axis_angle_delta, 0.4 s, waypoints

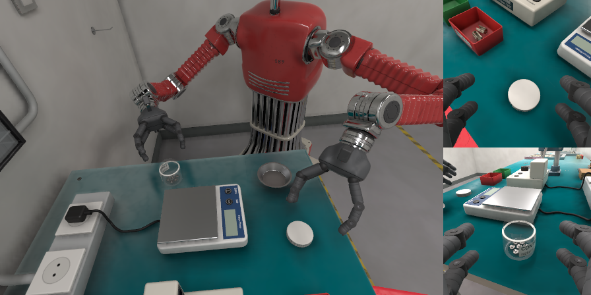R 710 18 75, 41 87 -26, 90 -43 0, 96, tips 18 -56 147, 18 56 147, -18 56 147, -18 -56 147. L 638 453 81, 74 -1 -67, -1 -100 1, 96, tips 18 56 147, 18 -56 147, -18 -56 147, -18 56 147. Camera 959 507 525, -53 -52 -67, -66 75 -7

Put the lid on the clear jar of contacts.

right position: 0.0 0.0 -0.1; rotation: -0.11 0.98 0.15 0.1; gripper: 9.6; thumb: 0.0 -0.1 0.1; index: 0.0 0.0 0.0; middle: 0.0 0.0 0.0; ring: 0.0 0.0 0.0
left position: 0.6 -1.2 0.3; rotation: 0.15 -0.17 -0.97 2.3; thumb: 0.0 0.0 0.0; index: 0.0 0.0 -0.1; middle: 0.0 0.0 -0.1; ring: 0.0 0.0 -0.1
